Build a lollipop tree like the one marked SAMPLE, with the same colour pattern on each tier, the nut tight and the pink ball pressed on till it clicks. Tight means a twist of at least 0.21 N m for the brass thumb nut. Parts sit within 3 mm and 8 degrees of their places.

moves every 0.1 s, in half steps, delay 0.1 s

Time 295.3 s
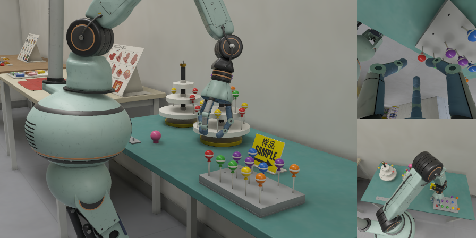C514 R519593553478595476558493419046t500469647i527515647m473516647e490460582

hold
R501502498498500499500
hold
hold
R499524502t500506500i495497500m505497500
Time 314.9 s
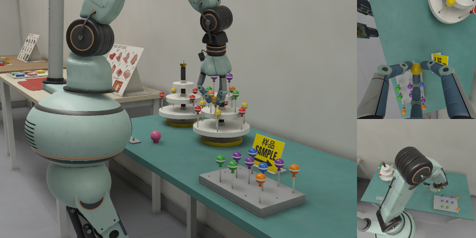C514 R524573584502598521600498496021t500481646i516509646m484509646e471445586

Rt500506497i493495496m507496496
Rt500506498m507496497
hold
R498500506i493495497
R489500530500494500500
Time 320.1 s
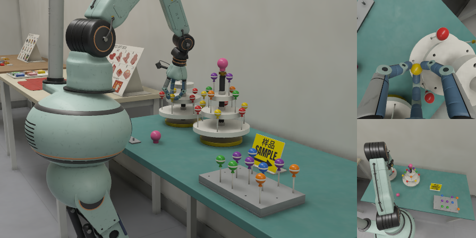C514 R486595707481595523577500563021t500481646i516509646m484509646e469466649

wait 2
Rt500504499i495496498m505497498
Rt500501500i499500500m501500500
R500498500t500498500i502501500m498501500
Rt500496500i503502500m496502500
Ri503502499
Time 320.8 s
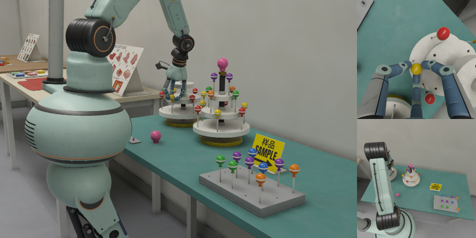C514 R486595707481595523577500563025t500479646i517510647m483510647e470466650

Ri503502500m496502500
Rt500499500
Rt500499500i502501500
Rm499501500
R501496498t500494500i505503500m495503500
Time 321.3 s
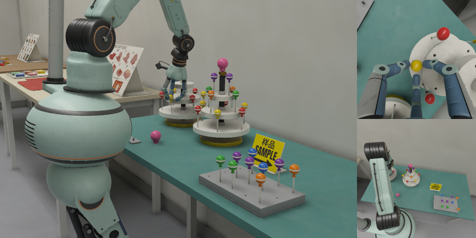C514 R486595707481595523577500563033t500476646i521512646m479512647e470466650

R503480497t500493500i506503500m495503500
R504458493t500495500
R507440483
R509430469
R513438435500502500500
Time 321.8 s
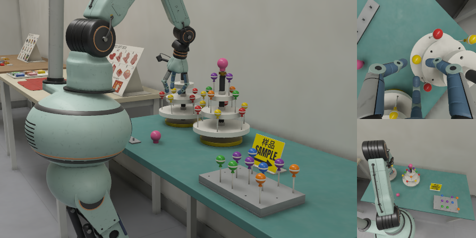C514 R487585704481595524577500563045t500469647i527515646m474515647e467461645

R518454403501504498500
R521472385501506496500
R519486378499508498500
R520496377499508498500
R522502375499508496500
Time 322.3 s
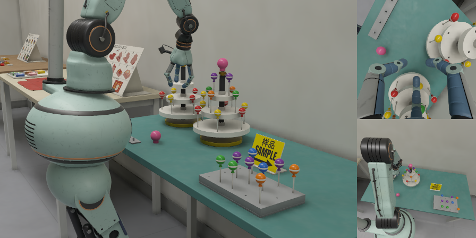C514 R492576676485595526581497559046t500469647i527515646m474515647e464448627

R525506374499508496500
R524510376499508496500
R526512376499510496500
R530514375500510494500
R534518379500508494500
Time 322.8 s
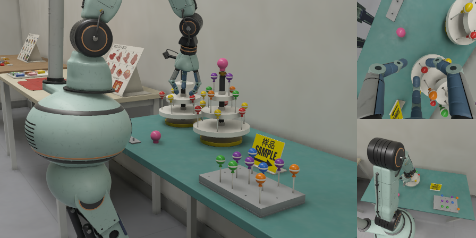C514 R500578642491595528585493552046t500469647i527515646m474515647e464443611

R537518380499508496500
R543518381499510496500
R547518382497510495500
R550518386497510495500
R556518387497510495500
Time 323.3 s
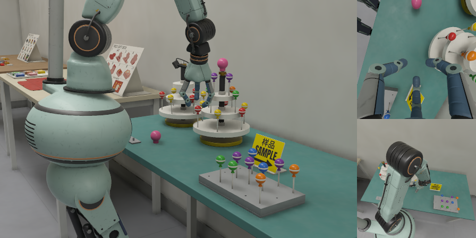C514 R512582610498595530589488544046t500469647i527515646m474515647e472445597

R560518388497508495500
R564518389499508496500
R566518390499510496500
R567518393497510495500
R568516395498510493500
